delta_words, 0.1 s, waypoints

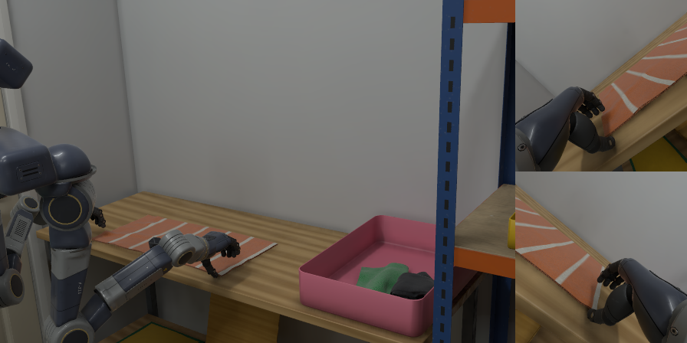R -136 688 1538, 24 87 44, 41 -50 76, 53, tips 14 9 125, 21 76 126, 4 77 125, -13 77 122, -28 79 109. L -547 689 1821, 35 87 36, -60 50 -62, 51, tips 15 -10 125, 21 -76 125, 4 -76 125, -12 -76 122, -28 -79 109. Base. Camera 1522, -1 28 96, 100 5 0

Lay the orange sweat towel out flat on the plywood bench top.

R left 2 up 26 near 3 ccw 1t501504500i500500500m500500500r500500500l500500500 L left 2 up 26 near 1 tipaway 0 open 4t500500500i500500500m500500500r500500500l500500500 B500500500
